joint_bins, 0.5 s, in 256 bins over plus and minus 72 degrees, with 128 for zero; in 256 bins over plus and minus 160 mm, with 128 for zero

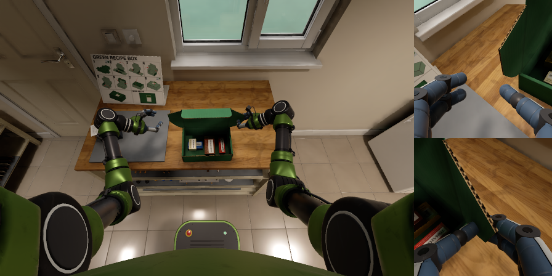R joints 12 19 77 51 -103 20, 653 -176 992, 58 43 -69, 71 -68 17, 0, tips 0 -13 143, 12 0 143, -12 6 145. L joints 23 16 81 53 -108 -1, 634 255 1025, 69 -51 -51, -71 -62 -35, 42, tips 0 30 145, 12 -29 147, -12 -29 147. Torso joints 766. Base. Head 0 60. Camera 102 1 1755, 50 0 -87, 0 -100 0

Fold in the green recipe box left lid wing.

128 128 128 128 128 128 1 128 128 128 128 128 128 128 128 128 114 126 127 126 139 150 85 128 128 128 128 128 128 128 128 128 128 128 128 128 128 128
